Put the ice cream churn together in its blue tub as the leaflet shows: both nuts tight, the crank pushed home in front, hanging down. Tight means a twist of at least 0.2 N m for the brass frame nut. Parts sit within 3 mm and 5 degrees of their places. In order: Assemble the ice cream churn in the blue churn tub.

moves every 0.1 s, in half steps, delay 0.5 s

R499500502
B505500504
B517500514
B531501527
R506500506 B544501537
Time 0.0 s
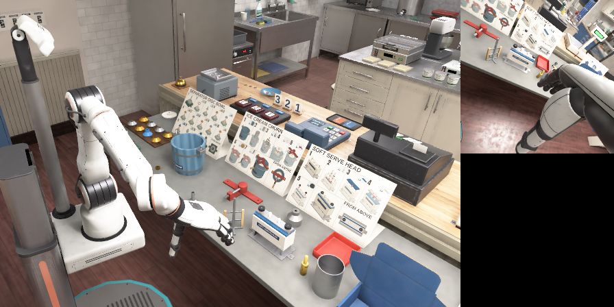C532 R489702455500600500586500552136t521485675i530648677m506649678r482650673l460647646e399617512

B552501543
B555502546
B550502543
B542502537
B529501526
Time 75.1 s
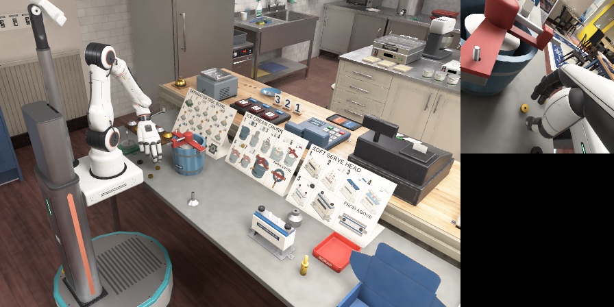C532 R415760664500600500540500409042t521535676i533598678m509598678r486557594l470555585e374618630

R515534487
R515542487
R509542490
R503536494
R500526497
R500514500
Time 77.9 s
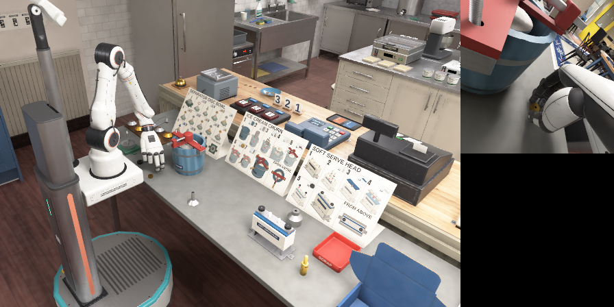C532 R418774662500600500540500409015t522549676i534585677m508586677r486557585l470557576e380621642

R501396499
R504386504500494500500r500502498
R510384509500486500500
R519386520499472499500
R528392531497456500500
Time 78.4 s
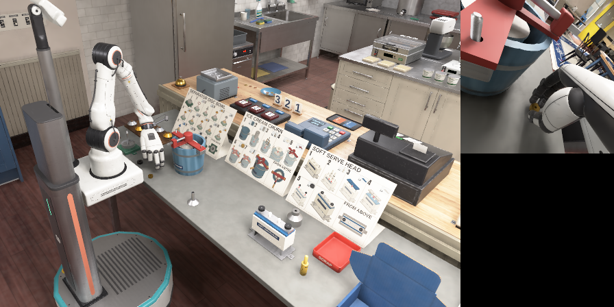C532 R418767662500600500540500409015t522549675i533585677m508586677r486559581l469559573e376618632

R537402542497442500500
R546414548499434499500
R550430552500430497500
R550444554501428499500
R548464552501426499500
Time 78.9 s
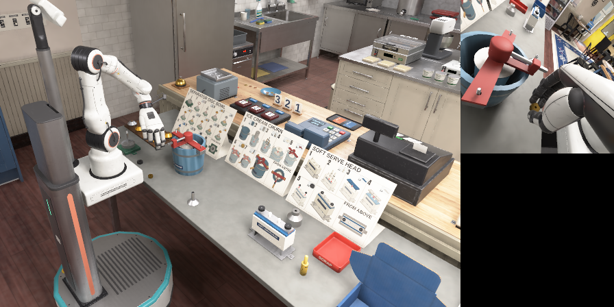C532 R422733666499600501559501420015t522549675i533585677m508586677r486561579l469559572e365617607

R544486546501430499500
R534512534503444497500
R522532523504458496500
R509538511504476496500
R503532503
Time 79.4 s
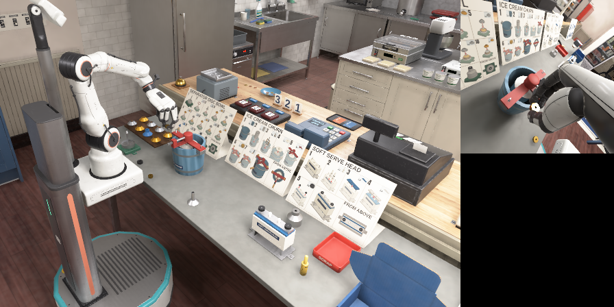C532 R433716679499600499594501467015t522549675i533585677m508586677r486561579l469559572e359619596

R501518499
R501506499503500500500
hold
Rt501528489i498485494l500501500
R500500500
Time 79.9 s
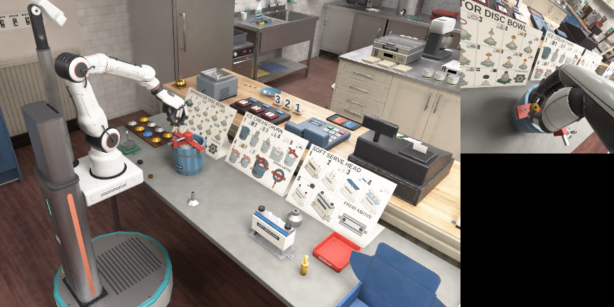C532 R439721686500600499600500507015t522549675i533585677m508586677r486561579l469559572e358619597

hold
hold
R503500500
hold
hold
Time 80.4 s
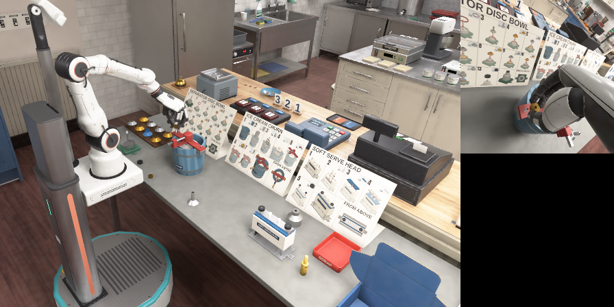C532 R440723686500600500600500507015t522549675i534585677m508586677r486561579l469560572e357619597

hold
R497502503
R497508506
R498512509
R498512509
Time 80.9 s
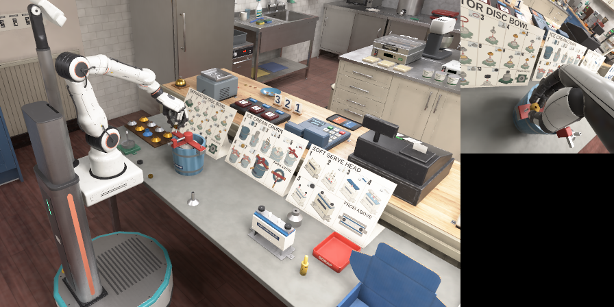C532 R440723686500600500600500507015t521549675i534585677m508586677r486561579l469560572e358619598

R499512504
R500512500
R501510499
hold
hold
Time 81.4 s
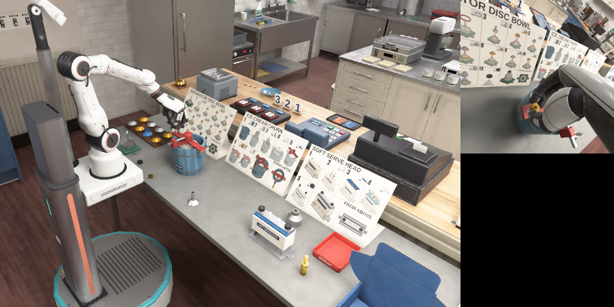C532 R439726688500600500600500507015t521549675i534585677m508586677r486561579l469560572e359618600

R501506499
R501504501
hold
R499504501t503530489i497486495
R496504499
R497504497
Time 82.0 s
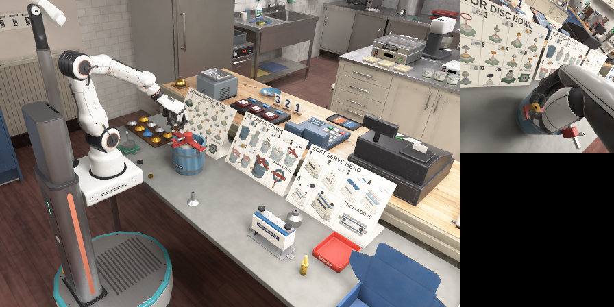C532 R439727688500600501600500507015t521549675i534584677m508586677r486561579l469560572e360618601

R498504493
hold
R501504493
R504504496
R506504497
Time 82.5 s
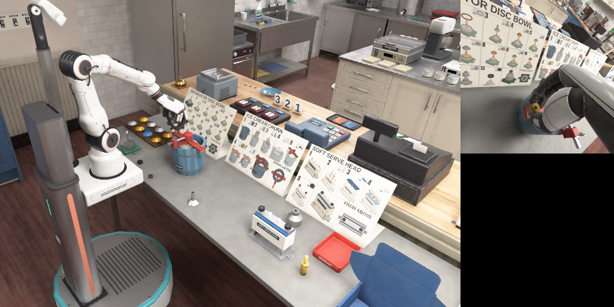C532 R439727689500600500600500507015t521549676i534584677m508586677r486561579l469560572e360618601

R506504500
R503504503
R499498504
R497498500
R497498497
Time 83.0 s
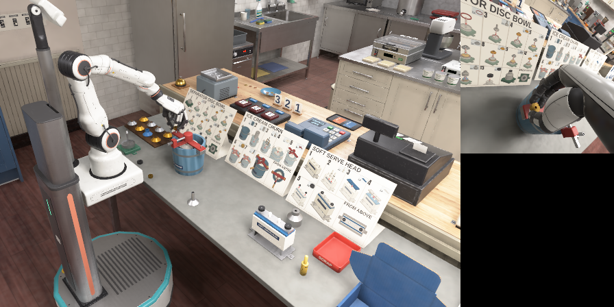C532 R439727688500600501600500507015t521549676i534584677m508586677r486561579l469560572e360618600

hold
Rt503528489m500486494
hold
hold
R499502499
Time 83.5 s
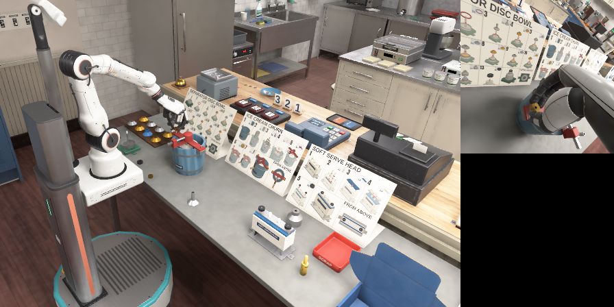C532 R439728688500600500600500507015t521549676i534585677m508586677r486561579l469560572e360618601

R499504499
R499508499
R499510499
R500510500
R499506501
R497502500t504527490
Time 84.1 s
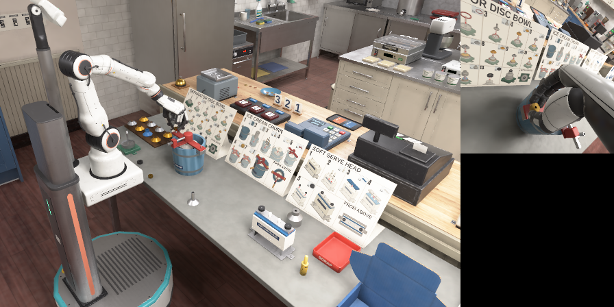C532 R439728688500600500600500507015t521549675i534585677m509586677r486561579l469560572e360618601

R497502500500500500500
hold
hold
R499502501500522500500
R499502501500548500500
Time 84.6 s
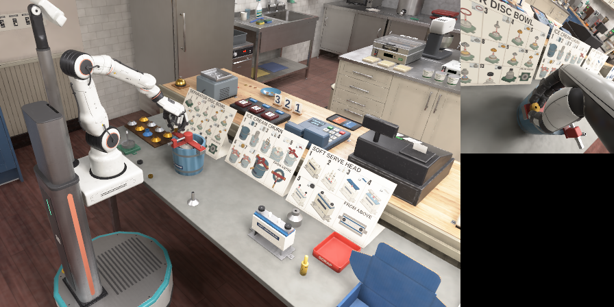C532 R439730688500600500600500507015t521549675i534585677m509586677r486561579l469560572e360618602

R500502503499574501500
R500502503500596503500
R501502501499610501500
R501502501499616501500
R501502501499616501500
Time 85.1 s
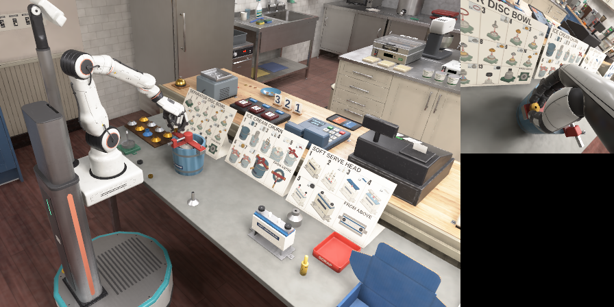C532 R439730688501600500599499489015t521549676i534585677m509586677r486561579l469560572e364617606

R503502500499618501500
R503502500500616503500
R503502497500616503500
R503502497500616503500
R501504496501616501500
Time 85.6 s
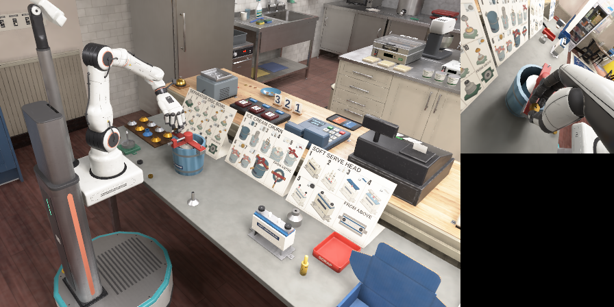C532 R440730689501600501553500415015t522549676i534585677m509586677r486561579l469560572e378619634

R501502496501616501500
R500502494503608503500
R500502494503588503500
R500502494503560500500
R498502496503534500500
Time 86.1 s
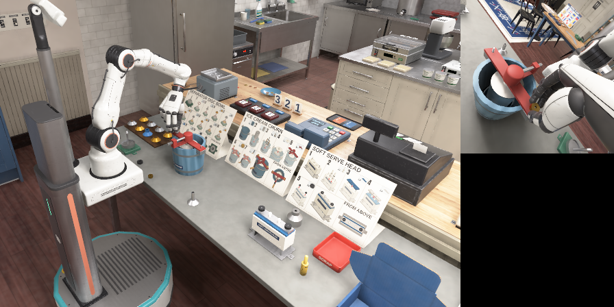C532 R441730688501600499438500422015t522549676i534585677m509586677r486561579l469560572e395626646

hold
hold
R497500497t502521493i497489496m499490496
R497498497500494500500t501507498i499496499m500497499
R497496497500474500500t500499500i500501500m500501500
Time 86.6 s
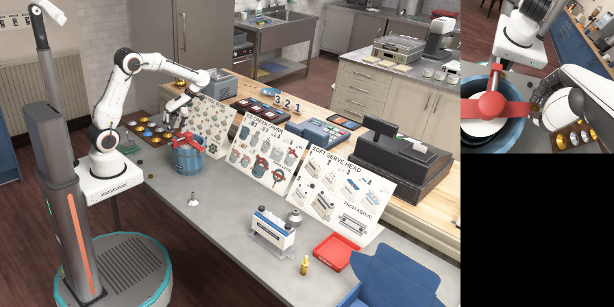C532 R441730688500600499402500479015t522549676i534584677m509586677r486561579l469560572e399625640

R499496499500450500500t500499500i501501500
R499496499500420500500t500499500i500502500m500502500
R499498501500398500500t500499500i500502500m500502500
R497498503499388499500t500498500i500503500m500503500
R497498500499384499500t500498499
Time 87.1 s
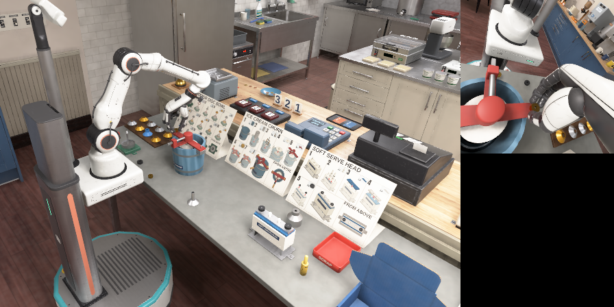C532 R441730688500600500404500473018t522547676i534585677m509586677r486561579l469560572e399626641

R497498500499384499500t499497500r500499502l500499502
R497498497499384499500i500502500m500501500r500498506l500499504
R497498497497384497500t499498501i500502501r500498505l501498506
R497496497499386499500i500502501m500501501r500498508l502497508
R499496499499386499500t500499500r500500506l501499505
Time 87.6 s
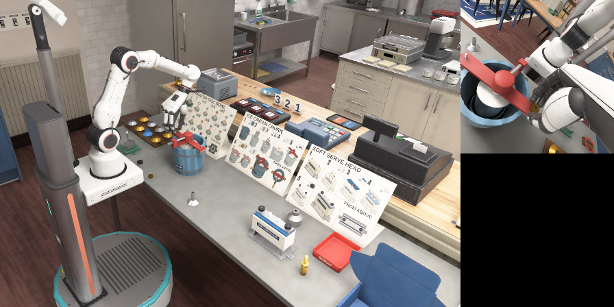C532 R440729688500600501465501406024t522544676i534589677m509590677r486561579l468560572e391624645

R497496497501386499500r500501505l500500502
R497498497501388499500r500500503l500500502
R498498496501398499500t500503500i500497500m500497500r500498504l501498504
R497500497503422500500t500504500i500495500m500494500
R497500497504446498500t500504500i500494500
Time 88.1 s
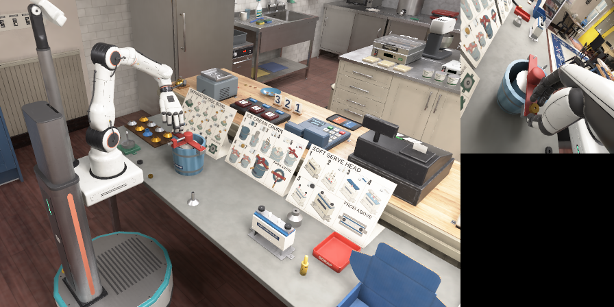C532 R440729688499600500560501420029t521541677i534591678m509592678r486558588l469556580e374617627

R499500499503472497500t500504500i500495500m500495500
Rt500503500i499499499m500500499
R500498500503500500500t500503500i499500499m500500499
Rt500505499i499495499m500495498r500500499l500501499
Rt501516495i498488497m499488496r500501496l501501497
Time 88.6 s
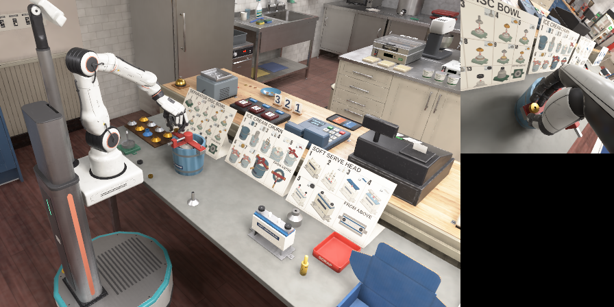C532 R440730688499600499600501499023t522544676i534588678m509588678r486557594l470555585e361618603

R501500499500504500500t503527490i497483495m499484494r500500496l501501496
R501500499500522500500t503528489i497484494m499484493r500500496l501501496
R501500499500546500500t503526490i498486495m499487494r500500496l501501496
R503500500500574500500t503524491m500489495r500500496l501501497
R503500500500596500500t502523492i498487496m500490496r500501496l500501497
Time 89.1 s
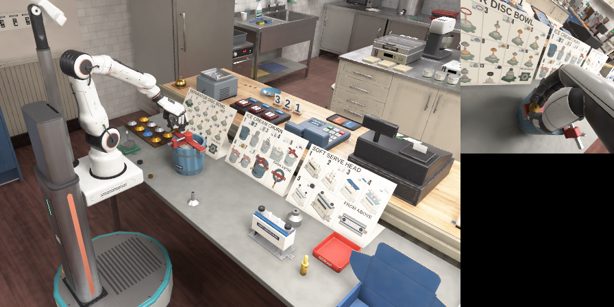C532 R440730688500600500600500507018t521547677i534586678m509587678r486557593l470555584e360618602

R501500501499610501500t502522493i497488496m500492497r500501496l500500497
R503500500499614501500t502521493r500501496l500501497
R503500500499614501500t502520494i497489497m500492497r499501496l500501497
R503500500497616503500t503519494i498490497m500493497l500501497
R504500498499616504500t503518494r499502498l500501498
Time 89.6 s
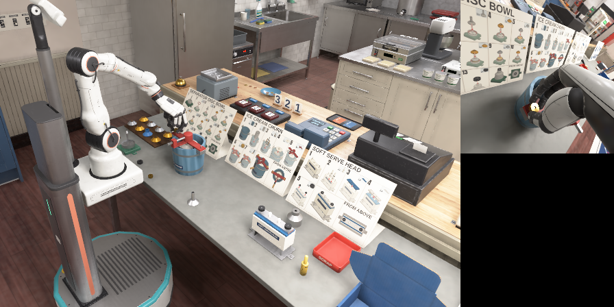C532 R440730688500600501593500464015t521548676i535584678m509583677r486557587l470557578e369616616

R504502498500616503500t502516495i498491497m500494498r500502498
R503502497501618501500t502515496m500495498
R504500496501614501500i498492497r500502499
R504500496501614501500t502514496
R501500496501608501500
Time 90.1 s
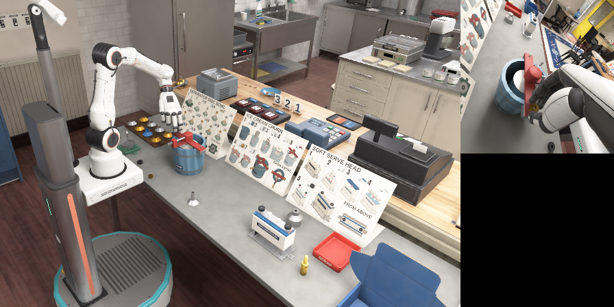C532 R440730688501600500512500401015t521547676i534584678m509583678r486559581l469559573e385622642

R501500496503588503500
R501500496504564501500t502511497i498494498m500496498
R500500494503532500500t501504499i499498499m500499499
R500498494503504500500t500499500i500501500m500501500
R500498497503476500500t500499500m500501500
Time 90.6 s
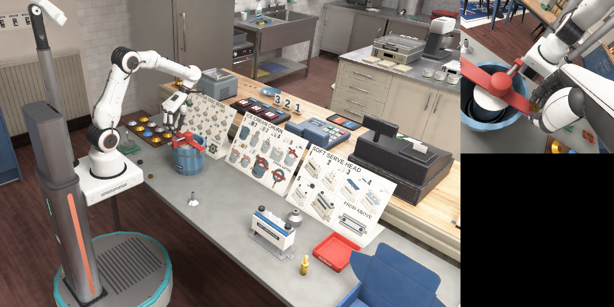C532 R440730688501600499417500444016t520547676i534584678m509584678r486561580l469559572e398626644

R500496497503450500500t500498500i500502500m500502500
R499496499500420500500t500498500i500503500m500502500
R500498500499398499500t500495500i500506500m500506500r500499502l500499502
R499500501499388499500t501497500m500506500r500500505l500499504
R497500500499384499500m500504500r500499506l500498504
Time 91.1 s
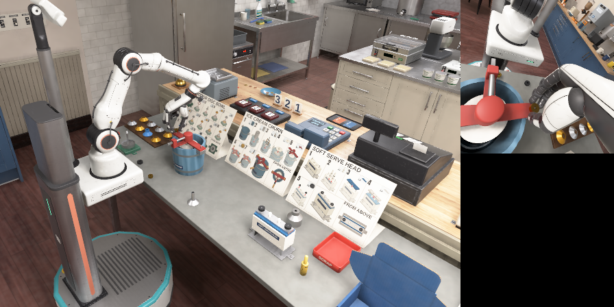C532 R441730688500600500404500473019t520545676i534585678m509586678r486561580l469559572e399626641

R497498500499386499500i499501500r500499504l502496505
R499498499499384499500r500496506l501497505
R497498497499384499500r500497506l501500503
R497496497499386499500r500499506l501500503
R497496497500384497500r500500503l501500503
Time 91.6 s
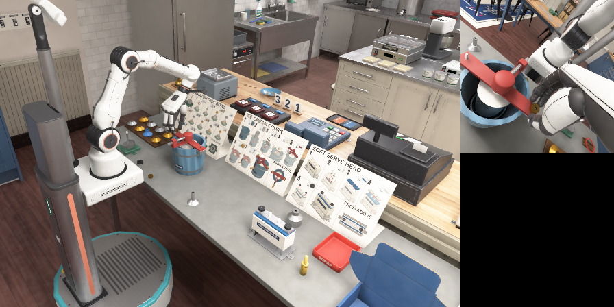C532 R440730688500600501465501406030t521541676i534592678m509592678r486561584l469558576e391624645

R498498496500384497500r500500502
R498500496501390499500l500500502
R497500497503396500500t500502500i500497500m500498500r500500501
R497500497501420499500t500504500i500495500m500495500
R500498497503446497500i500495500
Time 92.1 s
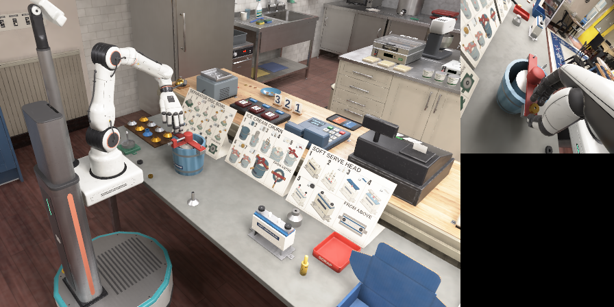C532 R440730688499600500569501427030t521541676i533592678m509593678r486557592l470555582e374617627

R500500500504472498500t500504500i500495500m500495500
Rt500503500i500496500m500495500
Rt500504500i500499500
Rt501505499i499496499m500498499r500500499
R499498499500504500500t502516495i498491497m500494497r500500496l501501497
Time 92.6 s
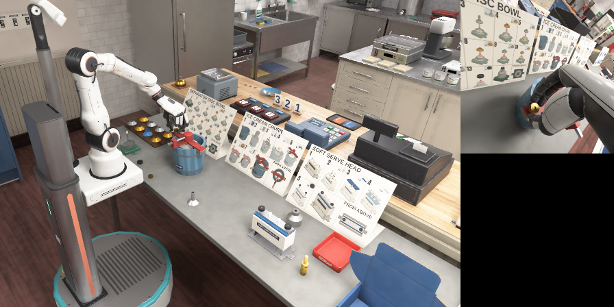C532 R440730688500600499600500499024t521544676i533588678m509589678r486557594l470555584e362617603

R500498500500522500500t502518494i498489496m500493496l501501496
R500498500500546500500i499488496m500491496r500500496
R503498500500574500500t502517495r500500496l501501496
R503498500500596500500t503521493i498487496m499490496r500500496
R501498501499608501500t503524492i497487496m499489496r500501496l500501497
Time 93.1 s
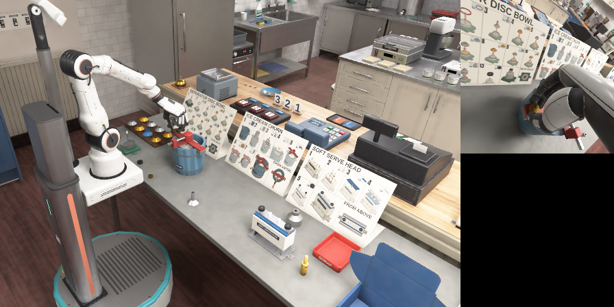C532 R440730688500600500600500507018t521546677i534586679m509585678r486557593l470555584e361618602

R501500501499614501500r500501496l500501497
R503500500497616503500t504522493i497488496m500491496r499501496l500501497
R503500500497616503500t504521493i497489496r499501496l500501497
R503500500500616503500t504519494i498490496m500492496l500501497
R501500499501614501500t504518495i498490497m500493497r500502498l500501498
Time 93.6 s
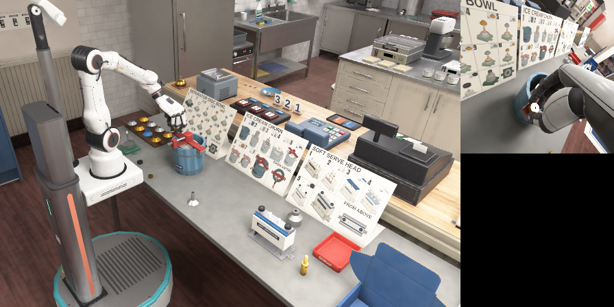C532 R440730688501600501584500446015t521547676i535584678m509584677r486557587l470557578e372617622

R503500497500614503500t504517495r500502498
R503500497500616503500
R503500497501614501500
R501500496504608501500t503516495r499501499
R501500496504586501500i498491497m499494498
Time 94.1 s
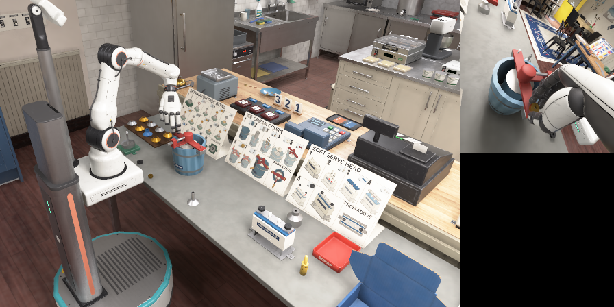C532 R440730688501600500489500401015t520547676i534584678m509584677r486558581l469559573e389623644

R501498496504562501500t502512497i498493498m499495499
R501498496503532500500t501504499i500498499m500498499r501500500
R500498497503504500500t500499500i500501500m501500500
R500496497503476500500t501499500i500501500m501501500
R500496497503450500500t501499500i500502500m500502500
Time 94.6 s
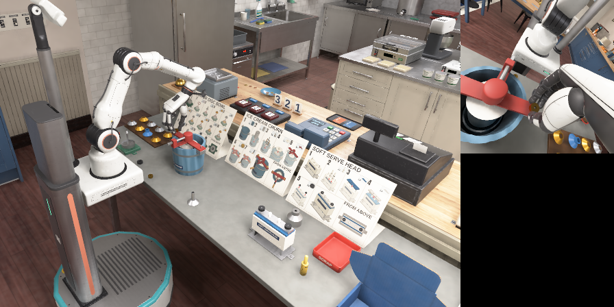C532 R440730688500600499406500467016t521547676i534584678m509584677r485560579l469559572e399626642

R500496500500420500500t500498500i500502500m500502500
R500498500500398500500t500495500i500507500m500505499r499499502l500499502
R497500500499386499500t500495500m500506499r500496504
R497500500499386499500t500498500i500504500r500498508l501497507
R497498500499386499500m500501501r500499506l501498505
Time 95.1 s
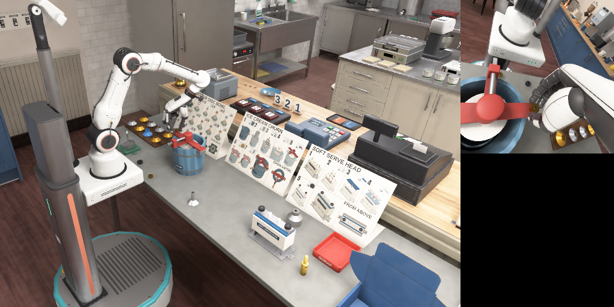C532 R441730688500600500405500468020t521545676i534586679m509586678r487560580l469559572e398626642

R499498499497384497500r500500504
R499498499497386497500i499499499r500500503l500500502
R497498497499386499500l500500502
R497498497500384500500r499500503l500500502
R497496497501384499500r499500503l501500502
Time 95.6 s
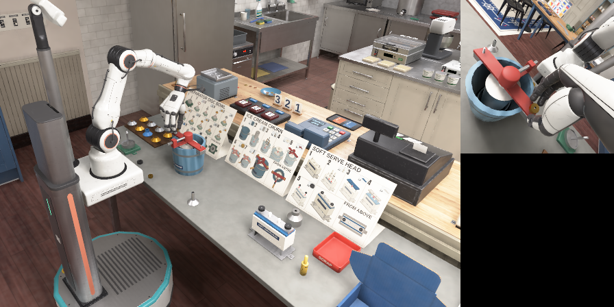C532 R440730688499600502476501403031t521540676i534593679m509593677r486557586l469556577e387623643

R497498497501388499500r500500503l501500502
R498500496501396499500t500503500i500499500m500497500l501499503
R498500496501418499500t500505500i500497500m500494500
R498500496504448498500r500500501
R499500499504474498500t500504500i500496500m500495499
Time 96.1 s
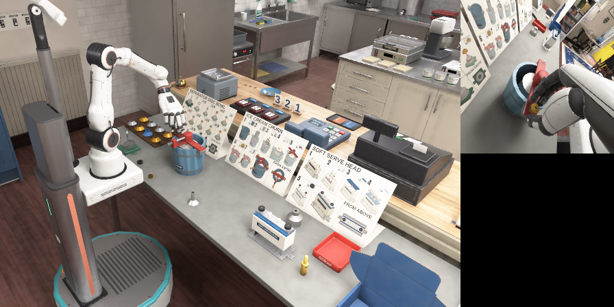C532 R440730688499600500576501435030t521541677i533592678m509592678r486557591l469556581e371617621

Rt500504500i500496500
Rt500504500m500499500
Rt501505499i500499500m500497499
R500498500500504500500t502516495i499494498m499491497r500500496l500501497
R500498500500522500500t502520493i499492497m499489495l501501496
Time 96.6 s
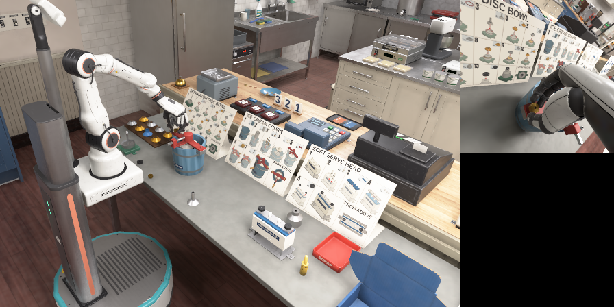C532 R440730688500600499600500507021t521545677i533588678m509586678r486557594l470555584e361618602

R501498501500544500500t502517494m499491496r500500496
R503498503500572500500t502518494i498491497m500491496r500500496l501501496
R503498503500596500500t502521493i498490497m500491496r500500496
R503498503499610501500t503526491i498488496m500489495r500500496l500501497
R504498501499616501500r499501496l500501497
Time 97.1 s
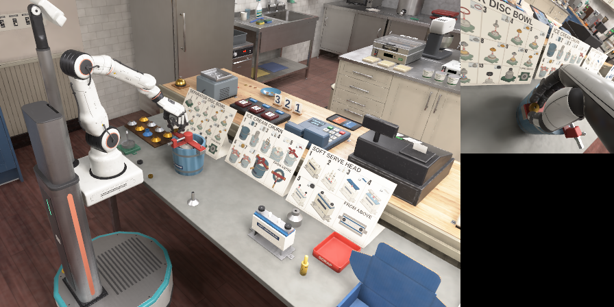C532 R440730688500600500600500503016t521548676i534587678m509585678r486557592l470556583e362617603

R504498501499614501500t503525491i498489496r499501496l500501497
R504498501499616501500t504524491i498490496m499490495r500501496l500501497
R504498498499616501500t504523492i498490497m499490496r500501497l500501497
R504498498499616501500t504522492m500491496r500502497l500501498
R504498496500616503500t504523492m500490496
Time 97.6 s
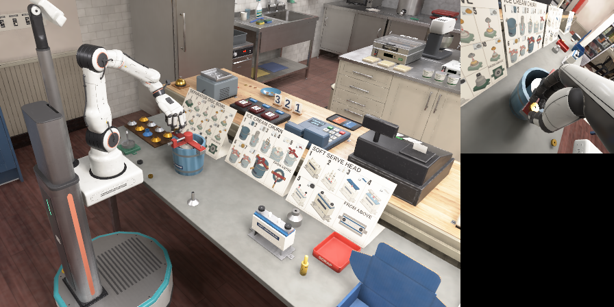C532 R440730688500600501570501428015t521549676i534586677m509584677r486557586l470557577e375618628

R504498496501614501500t503523492i497489496m500491496r499502499
R503498494501614501500
R501498493501608501500t503521492
R501498493503588503500
R500498494504564501500t502517494i499492497m500493497
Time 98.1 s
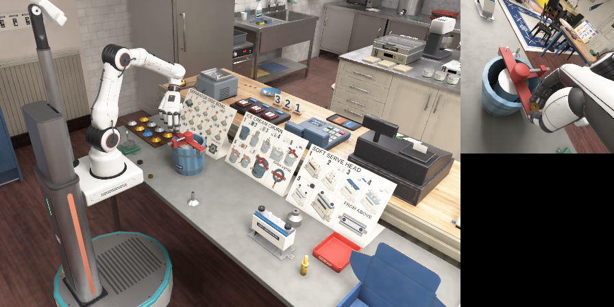C532 R440730689501600499457500410015t521549676i534586678m508583677r486560580l469559573e392625646

R498496496503534500500t501506498i500497499m500498499
R498496496503506500500t501500500i500501500m500501500
R498494496503476500500t501499500i500502500m500501500
R498494496501448501500t500499500i499502500m500502500
R499496499500420500500t500499500i500503500m500502500
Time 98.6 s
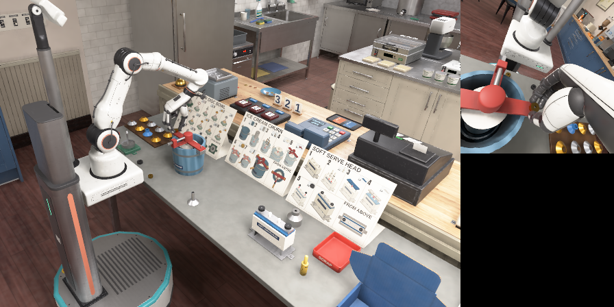C532 R441730689500600499404500472015t521548676i533586677m508583677r485561580l469559572e399626641

R500498500499398499500t500497500i500504501m500504500
R497500500499388499500i500502500
R497500500499386499500m500503500
R497498500499386499500t500499500m500502500r500498505l500500503
R499498499499386499500t500499500i500501500m501502500r501498505l499499505
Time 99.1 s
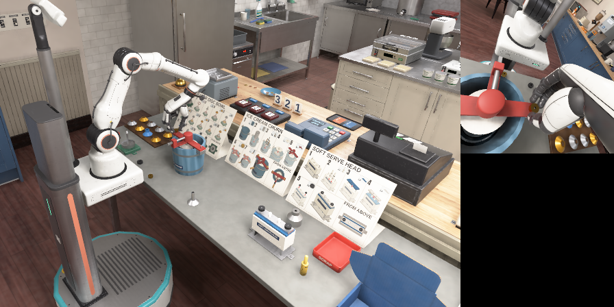C532 R441730688500600501411500454021t521545676i533588677m508586677r485561580l469559572e398626643

R497498497499384499500r501496506l501496506
R497498497499384499500t500499501i500501501r501499508l501497507
R497498497500384497500r500499507l501500504
R497498497500386497500r499501505l501501504
R497498497501390499500r499500503l501500502
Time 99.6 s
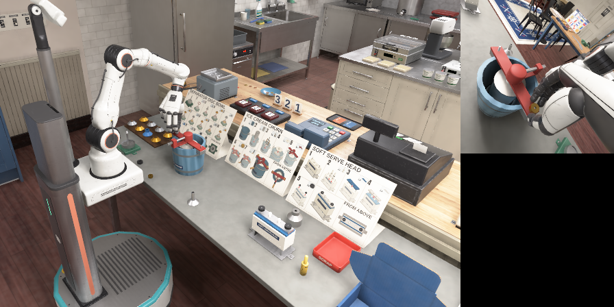C532 R440730688499600501509501400027t521542676i533591677m508591677r486559584l468559575e384621641

R498498496501396499500t501504500i500496500m500498501l501499503
R498500496501420499500t501507500i500494500m500496501
R499500499504446498500i500494500m500495500
R500500500504474498500t500505500i500495500m500494500
R500500497501492499500t501511497i499495498m500495498r500500498l500500498
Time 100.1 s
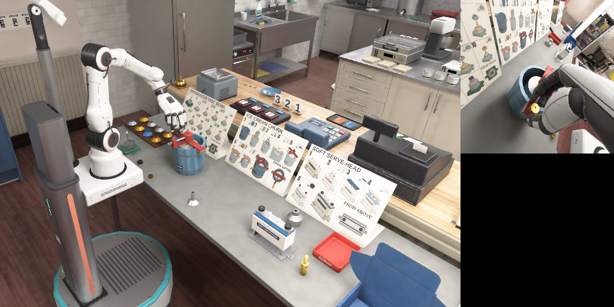C532 R440730688499600499588500453029t521541677i533592678m509592677r486557592l469557583e368616615

Rt502522492i498490496m499492496r500500496l500500496
Rt502522492i498490496m499492495r500500496l501501496
R501498499503504500500t501518494i499491497m499494497r500500496l501501496
R501498499501522501500t501520493i498490497m500492497r500500496l501501497
R501498499500546500500t501523492i498488496m500491496r500501496l501501497
